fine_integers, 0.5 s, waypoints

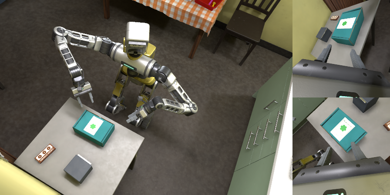R 448 -102 192, 31 49 -82, 85 -52 1, 60. L 395 176 172, 65 -55 -53, -72 -22 -66, 60. Base. Camera 926 419 1435, -49 -15 -86, -47 88 11
44752,-10154,19196,-23930,-13505,-7656,6030,39489,17603,17195,-18677,19086,-14832,6030,0,0,0

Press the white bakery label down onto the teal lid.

42273,-16149,21218,-24664,-12502,-7805,6030,39476,17601,17187,-18642,19093,-14822,6030,20,5,1
